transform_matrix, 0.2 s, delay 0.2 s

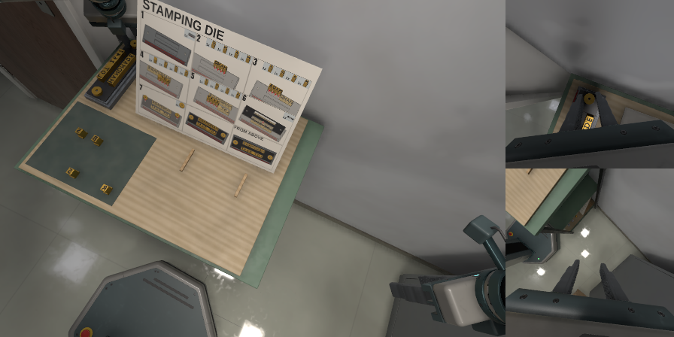R 511 -475 205, 0 1 -100, 61 -79 0, 50. L 799 376 59, 25 15 -96, 53 -85 0, 30. Base. Camera 381 -155 717, 35 7 -94, 46 -88 10
right matrix: 0.789 0.614 0.002 0.511 0.614 -0.789 0.007 -0.475 0.006 -0.004 -1.000 0.205; gripper: 0.050
left matrix: 0.813 0.526 0.249 0.799 0.504 -0.850 0.151 0.376 0.291 0.002 -0.957 0.059; gripper: 0.030
base: 0.000 0.000 0.000

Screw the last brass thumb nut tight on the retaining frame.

right matrix: 0.789 0.614 0.003 0.511 0.614 -0.789 0.008 -0.475 0.007 -0.004 -1.000 0.206
left matrix: 0.952 0.093 0.292 0.798 0.089 -0.996 0.028 0.378 0.293 -0.001 -0.956 0.059; gripper: 0.000
